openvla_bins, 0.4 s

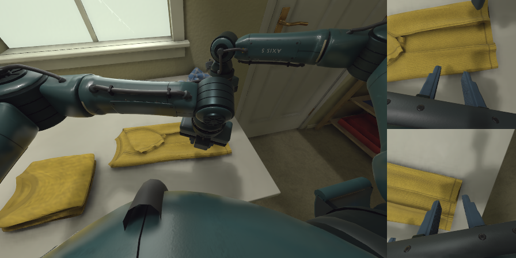R 84 -60 525, 2 72 70, 83 -40 38, 38. L 22 37 432, -6 39 92, 97 25 -5, 38. Base. Head -14 49. Camera 1229, 0 -66 -75

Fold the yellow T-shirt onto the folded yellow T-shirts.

127 133 134 127 164 162 89 162 126 144 144 108 91 87 128 128 128 128 128
